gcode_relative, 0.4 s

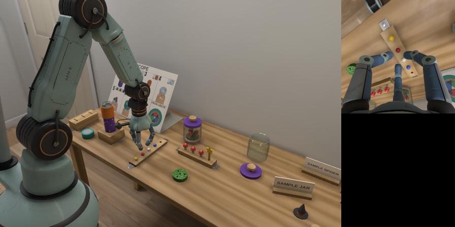R 328 -25 72, -1 0 -100, 86 52 0, 29, tips 0 -22 147, 20 11 146, -19 11 147. Base. Camera -307 -690 745, 68 54 -50, 61 -79 -2

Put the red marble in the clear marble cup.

G91 G1 X-0.4 Y0.1 Z-1.8 A0.2 B0.2 C-0.1 S29.1
